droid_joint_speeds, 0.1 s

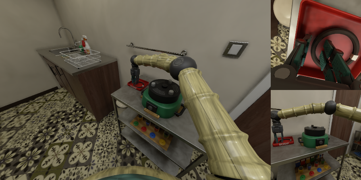R joints 108 -4 51 47 132 76 71, 947 128 26, 0 0 -100, -52 -86 0, 32. Torso joints 466. Camera 137 12 529, 79 11 -60, 14 -99 0

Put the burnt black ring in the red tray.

[0.16, -0.01, 0.11, -0.14, 0.05, 0.28, -0.06, 0.36, -0.001]
